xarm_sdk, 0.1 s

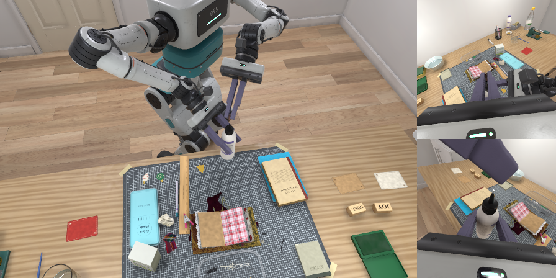R 462 -339 890, 82 -1 -57, -1 -100 0, 49. L 442 -337 1028, 23 -79 -57, -96 -28 0, 8. Camera 722 -847 1672, -35 49 -80, 82 58 0
right.set_servo_cartesian([462.5, -338.8, 890.2, -179.9, -55.0, -0.8])
right.set_gripper_position(329)
left.set_servo_cartesian([442.3, -336.9, 1028.5, -179.9, -55.0, -73.9])
left.set_gripper_position(51)

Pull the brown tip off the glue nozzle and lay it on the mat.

right.set_servo_cartesian([462.2, -338.5, 890.7, -180.0, -55.0, -0.7])
right.set_gripper_position(276)
left.set_servo_cartesian([442.7, -336.7, 1031.7, -179.8, -55.0, -73.8])
left.set_gripper_position(0)
